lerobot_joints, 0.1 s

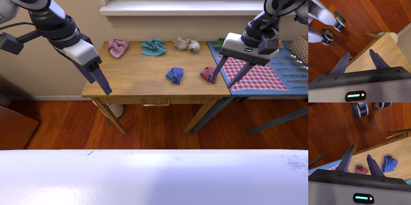R joints 112 56 -107 106 -78 88 -104, 443 -275 946, 0 0 -100, 46 89 0, 60. L joints 94 50 -76 118 97 -102 33, 400 199 975, 5 0 -100, 58 81 3, 79. Torso joints 318. Base. Head 0 58. Camera 139 0 1273, 53 0 -85, 0 -100 0
{"right_j1.pos": 111.9, "right_j2.pos": 55.7, "right_j3.pos": -106.5, "right_j4.pos": 106.0, "right_j5.pos": -77.9, "right_j6.pos": 88.4, "right_j7.pos": -104.1, "right_grip.pos": 47, "left_j1.pos": 93.5, "left_j2.pos": 49.8, "left_j3.pos": -76.3, "left_j4.pos": 117.5, "left_j5.pos": 96.9, "left_j6.pos": -102.1, "left_j7.pos": 32.9, "left_grip.pos": 62, "t1.pos": 318.3, "forward.pos": 0.0, "left.pos": 0.0, "turn_left.pos": 0.0, "pan.pos": 0.0, "tilt.pos": 58.0}

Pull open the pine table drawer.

{"right_j1.pos": 111.9, "right_j2.pos": 55.7, "right_j3.pos": -106.5, "right_j4.pos": 106.0, "right_j5.pos": -77.9, "right_j6.pos": 88.4, "right_j7.pos": -104.0, "right_grip.pos": 47, "left_j1.pos": 92.8, "left_j2.pos": 49.6, "left_j3.pos": -76.0, "left_j4.pos": 121.4, "left_j5.pos": 95.1, "left_j6.pos": -100.6, "left_j7.pos": 30.7, "left_grip.pos": 59, "t1.pos": 318.2, "forward.pos": 0.0, "left.pos": 0.0, "turn_left.pos": 0.0, "pan.pos": -0.1, "tilt.pos": 58.0}
